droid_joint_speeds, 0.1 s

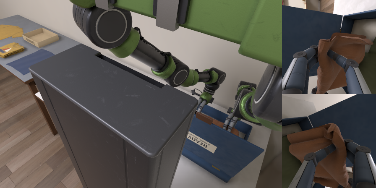R joints -8 39 32 -5 -99 -164, 475 -156 215, -92 -1 -39, -38 22 90, 3, tips 0 9 139, 12 29 146, -12 29 146. L joints -20 41 31 7 -92 -161, 473 17 215, -88 0 -47, 47 0 -88, 3, tips 0 3 142, 12 -19 147, -12 -16 147. Torso joints 843. Base. Camera -230 -149 965, 59 45 -67, 62 -79 2

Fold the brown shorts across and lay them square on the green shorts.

[0.00, -0.04, 0.03, 0.00, 0.12, 0.01, 1.00, 0.000, 0.000, 0.000, 0.000, 0.000, 0.000, 0.000, 0.000, 0.000, 0.00, -0.05, 0.06, -0.01, 0.10, -0.01, 1.00, 0.000, 0.000, 0.000, 0.000, 0.000, 0.000, 0.000, 0.000, 0.000, 0.000, 0.000, 0.000, 0.00]
